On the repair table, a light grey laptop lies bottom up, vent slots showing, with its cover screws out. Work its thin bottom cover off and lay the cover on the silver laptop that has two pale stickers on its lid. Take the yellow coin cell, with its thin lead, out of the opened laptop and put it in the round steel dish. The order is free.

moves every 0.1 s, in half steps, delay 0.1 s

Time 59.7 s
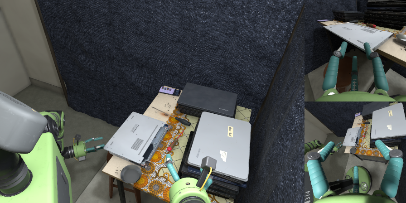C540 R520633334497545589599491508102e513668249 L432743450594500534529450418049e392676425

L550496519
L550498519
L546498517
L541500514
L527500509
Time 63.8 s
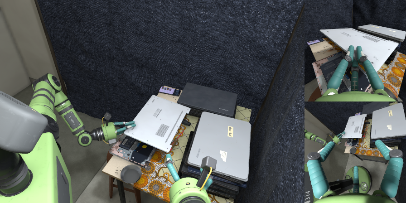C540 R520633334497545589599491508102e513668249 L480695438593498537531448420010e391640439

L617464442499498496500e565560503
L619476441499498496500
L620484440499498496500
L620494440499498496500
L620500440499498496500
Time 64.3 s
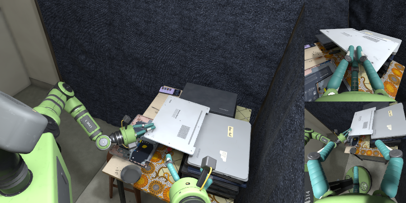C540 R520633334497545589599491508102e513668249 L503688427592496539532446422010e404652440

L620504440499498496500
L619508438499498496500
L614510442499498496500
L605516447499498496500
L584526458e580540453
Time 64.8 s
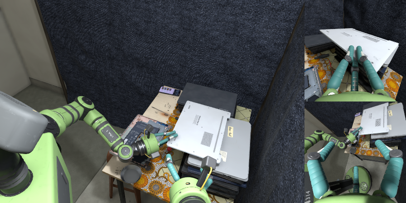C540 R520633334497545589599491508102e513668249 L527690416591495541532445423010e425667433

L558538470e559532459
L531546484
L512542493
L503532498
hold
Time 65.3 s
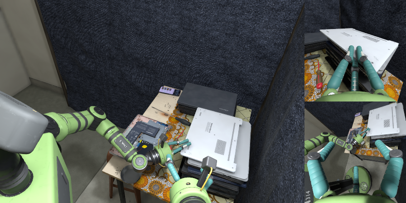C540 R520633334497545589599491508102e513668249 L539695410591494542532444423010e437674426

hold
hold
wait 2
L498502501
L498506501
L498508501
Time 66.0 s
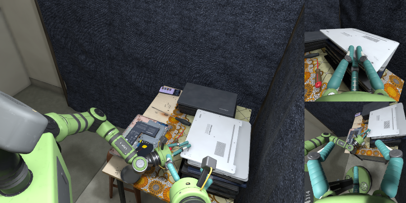C540 R520633334497545589599491508102e513668249 L540698410591494542532444423010e437675425

L500508500500498500500
L500508500
L500506500
L500506500
L500508500
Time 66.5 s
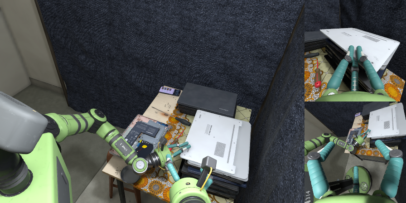C540 R520633334497545589599491508102e513668249 L540700410590493542531445423010e437675424

hold
L500500500
hold
hold
hold
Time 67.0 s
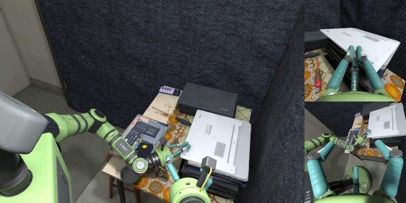C540 R520633334497545589599491508102e513668249 L540700410590493542532445423010e437676424

hold
hold
L500500500498500501524
hold
hold
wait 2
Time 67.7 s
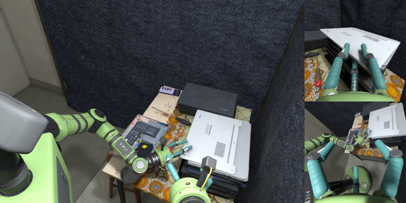C540 R520633334497545589599491508102e513668249 L539700410590494542532444423034e437675424

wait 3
L482502493
L465502484
L442500474
L430500471
L423504476494496505500
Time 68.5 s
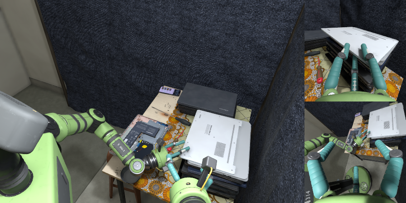C540 R520633334497545589599491508102e513668249 L535700408590494542532444423034e434676425

L426510489486492508500
L439516506477486513500
L453522524471480518500
L466526534466478521500
L471528540463476524500e488484514
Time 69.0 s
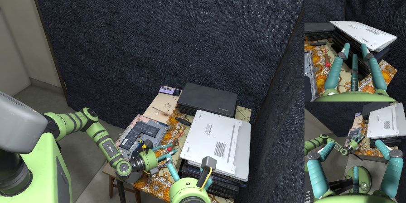C540 R520633334497545589599491508102e513668249 L522702406588504548540439431034e427676427

L472530542463478524500e491478517
L472528542463478524500
L472528542463478524500
L472528539463476524500
L471528540463476524500
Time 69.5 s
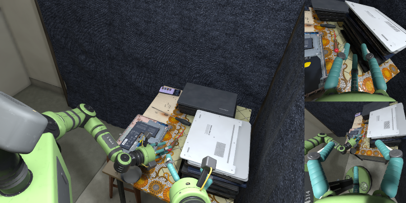C540 R520633334497545589599491508102e513668249 L516708414577531556559432456034e424672430

L472528539463478524500
L471528540463478524500
L472528539463478524500
L469528539463478524500
L471528538464478525500
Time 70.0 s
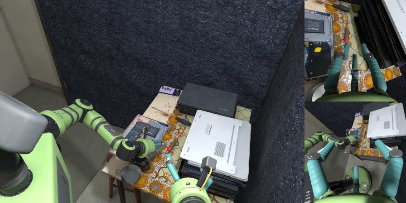C540 R520633334497545589599491508102e513668249 L510713422563554556573435481034e422668433

L469528539464478525500
L471526538463478524500
L469526539463476524500
L471526538463476524500
L470526536463476524500
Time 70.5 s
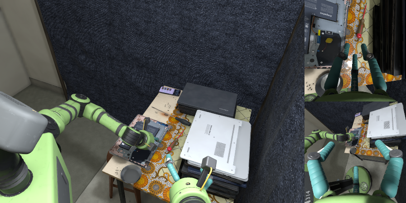C540 R520633334497545589599491508102e513668249 L504719430542578546584448512034e419663436

L470526536463478524500
L470526536463478524500
L470526536463478524500
L471526535463478524500
L471530535463478524500
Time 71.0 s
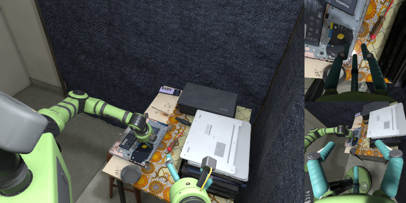C540 R520633334497545589599491508102e513668249 L498724437522593529587468537034e419659438

L471534535463478524500
L473538534464478522500
L476546528471482518500
L483552521478486514500
L490556513486490508500
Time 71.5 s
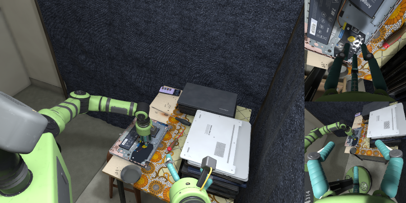C540 R520633334497545589599491508102e513668249 L492730444505600508584491554034e422660437

L495552506
L497538502498498501500
hold
hold
hold
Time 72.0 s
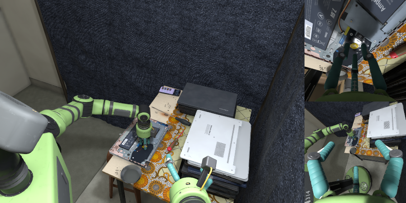C540 R520633334497545589599491508102e513668249 L490740446500600500581500558034e424664435

hold
L498508501
L496514501
L496518501
L497516500
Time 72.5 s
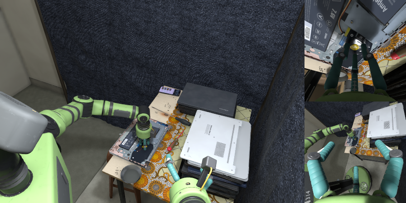C540 R520633334497545589599491508102e513668249 L490742446500600500581500558034e424664435

L500514500
L500512500
L500510500
hold
hold
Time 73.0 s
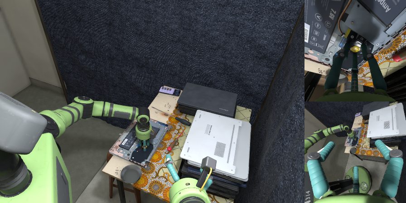C540 R520633334497545589599491508102e513668249 L490743446500600501581499558034e425665434

L500508500498500501500
L500508500498500501478
hold
hold
hold
L502504499
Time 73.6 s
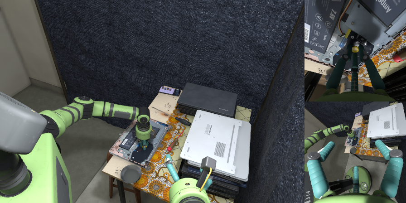C540 R520633334497545589599491508102e513668249 L490743446499600500581500558020e425665434

L502500499
L502492499500500500490
L502482499
L500468500
L500460500
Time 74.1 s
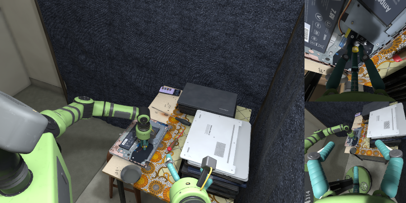C540 R520633334497545589599491508102e513668249 L490743446499600500581500558019e425665434

L500464500
L500476500
hold
hold
hold
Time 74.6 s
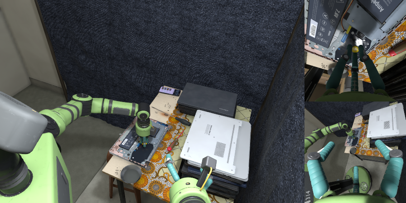C540 R520633334497545589599491508102e513668249 L490737446500600500581500558019e423662436

hold
hold
hold
hold
L495496486
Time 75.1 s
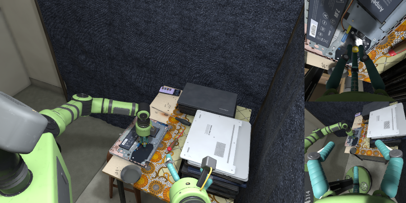C540 R520633334497545589599491508102e513668249 L490737446499600500581500558019e423662436

L490490470
L482482443
L475476421499500498500
L469476400
L463482390
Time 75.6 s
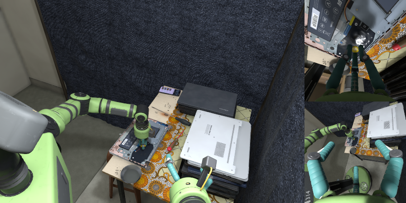C540 R520633334497545589599491508102e513668249 L488734439500600501581500558019e420661437

L462496382
L461508381e490508497
L463520387
L467526399
L475526418
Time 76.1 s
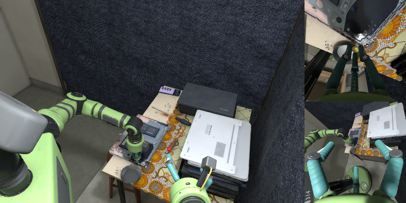C540 R520633334497545589599491508102e513668249 L481734416500600501581499558019e416662437

L481522439
L489514463
hold
hold
hold
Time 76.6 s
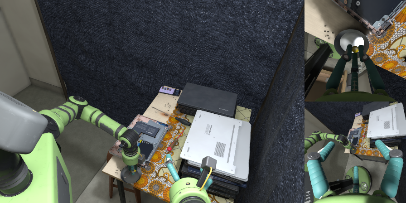C540 R520633334497545589599491508102e513668249 L477737404500600500581500558019e417666435

hold
hold
hold
L500512500
L500526500
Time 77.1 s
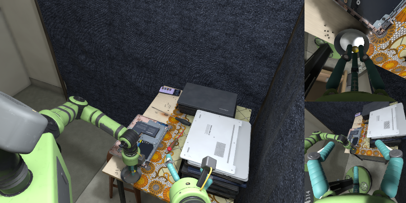C540 R520633334497545589599491508102e513668249 L477738404500600500581500558019e417666435

L500536500
L500536500
L500530500
L500522500
L500514500
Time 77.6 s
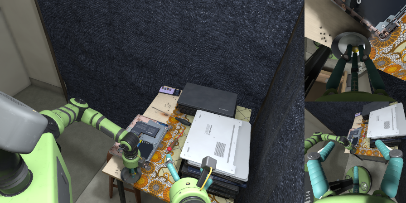C540 R520633334497545589599491508102e513668249 L477743404500600500581500558019e417668434

hold
hold
hold
hold
L500500500498500501510
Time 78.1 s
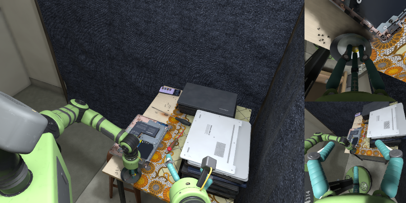C540 R520633334497545589599491508102e513668249 L477745404500600500581500558019e417669433

L500500500498500501507
hold
hold
L500498500
L500486500
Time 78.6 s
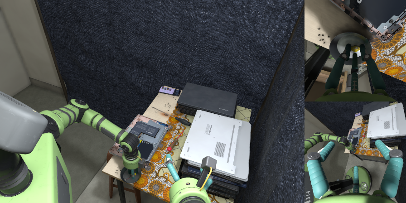C540 R520633334497545589599491508102e513668249 L477745404500600499581501558026e417669433

L498468501500500497504
L495446506502500493500
L488432514506500485513
L478428524510500474500
L468432534515500463509
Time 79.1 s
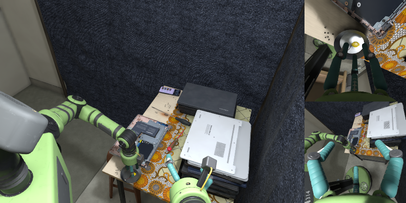C540 R520633334497545589599491508102e513668249 L476737405504600501581496558040e415665435

L461436538517500457500
L458438540517500454508
L459442539516500455500
L462446536515500458503
L469456529512500466500
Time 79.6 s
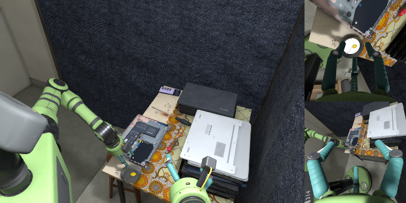C540 R520633334497545589599491508102e513668249 L469724413533593513575465556059e397646440

L477464520509500475500
L486478511505502484500
hold
hold
L498500501500500500500
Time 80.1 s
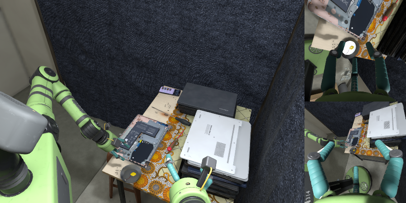C540 R520633334497545589599491508102e513668249 L465718416547586518569451553060e390631440

hold
hold
L501500502
hold
hold
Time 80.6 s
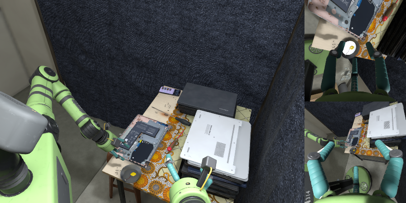C540 R520633334497545589599491508102e513668249 L465718416547587518569452553060e390631440

hold
hold
hold
hold
hold
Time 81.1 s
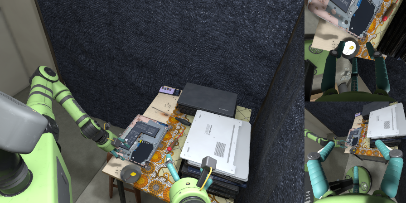C540 R520633334497545589599491508102e513668249 L465718416547587518569452553060e390631440

done
